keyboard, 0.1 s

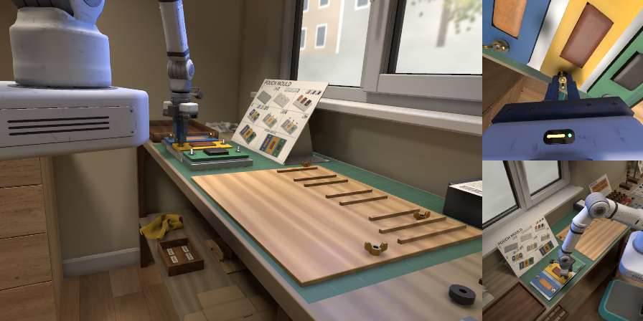R -193 210 1089, -1 100 0, 86 1 -50, 15. Base. Camera 270, 1 24 97, 100 -5 0

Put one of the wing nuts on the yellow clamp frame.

> z29
